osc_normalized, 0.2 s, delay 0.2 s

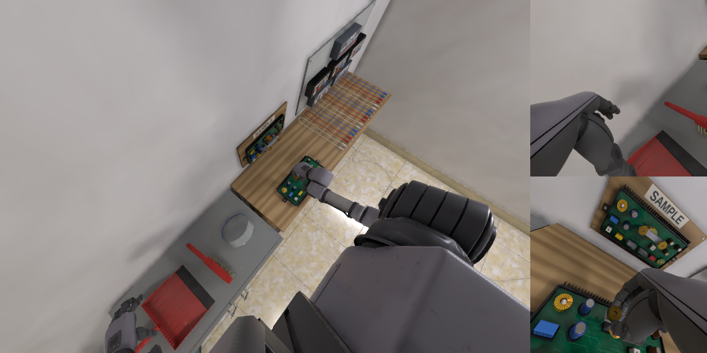R 298 -420 898, 0 0 -100, 98 -21 0, 13, tips 10 32 123, 22 63 125, 5 57 124, -12 43 56, -28 40 51. L 345 372 1114, 6 7 -100, -98 17 -5, 96, tips 15 12 123, 26 -105 124, 5 -106 125, -16 -106 122, -40 -102 103. Base. Camera 197 -42 1805, 24 -27 -93, -75 -66 0

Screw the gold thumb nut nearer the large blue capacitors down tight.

[-0.007, 0.002, -0.004, -0.001, 0.014, 0.488, 0.66, 0.001, -0.006, 0.000, 0.001, 0.007, 0.001, 0.000, 0.000, 0.000, 0.000, 0.000, 0.000, 0.000, 0.000, 0.000, 0.000, 0.000, 0.000, 0.000, 0.000, 0.000, -1.00, 0.000, 0.000, 0.000, 0.000, 0.000, 0.000, 0.000, 0.000, 0.000, 0.000, 0.000, 0.000, 0.000, 0.000, 0.000, 0.000, 0.000, 0.000]
